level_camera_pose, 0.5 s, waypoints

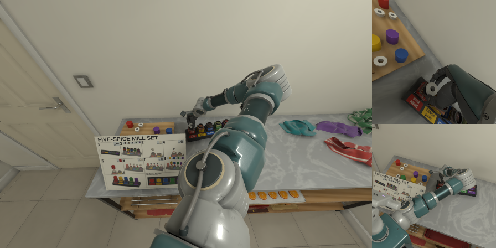R 36 600 594, 5 99 -11, -40 12 91, 29, tips 15 24 124, 24 68 125, 6 68 125, -10 43 56, -22 42 51. Base. Head -70 45. Camera 709, 0 71 71, 100 0 0
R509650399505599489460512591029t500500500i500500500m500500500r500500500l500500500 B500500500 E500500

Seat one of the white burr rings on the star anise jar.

R510651398500600500460500592014t501511497i499495499m500494498
